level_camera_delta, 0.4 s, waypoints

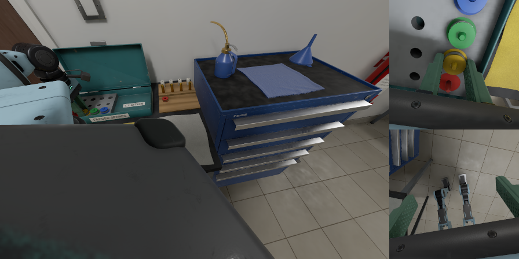R 367 48 40, 1 100 1, 58 0 -81, 110. L -463 355 413, 0 100 1, 19 1 -98, 29. Base. Head 54 49. Camera 394, 0 75 66, 100 0 0

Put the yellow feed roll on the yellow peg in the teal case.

R500500500 L500500500500500500515 B500500500
